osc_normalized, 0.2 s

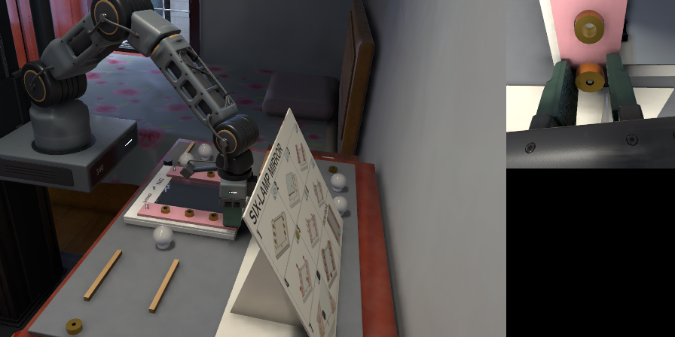R 557 -181 54, -1 0 -100, -18 98 0, 29. Base. Camera 716 -966 599, -13 87 -47, 98 18 6

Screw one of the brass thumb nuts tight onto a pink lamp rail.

[0.000, 0.002, 0.002, -0.001, -0.005, 0.669, 0.38, 0.000, 0.000, 0.000]
